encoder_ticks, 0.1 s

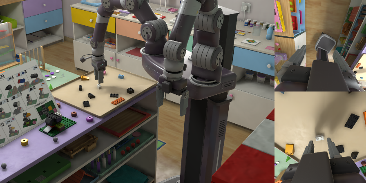R joints 72 44 42 76 1 19 112, 179 -556 822, 0 2 -100, 10 100 2, 47. L joints 21 8 2 137 0 33 -3, 301 280 1076, 0 0 -100, 30 -95 0, 94. Torso joints 778. Base. Camera 1082 1265 1777, -48 -75 -45, -85 53 1
2870,2545,2525,2916,2060,2262,3325,47,2286,2136,2075,3611,2047,2420,2010,94,778,0,0,2048

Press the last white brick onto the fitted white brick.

2874,2570,2526,2898,2047,2250,3335,47,2286,2136,2076,3611,2046,2419,2010,94,778,0,0,2048
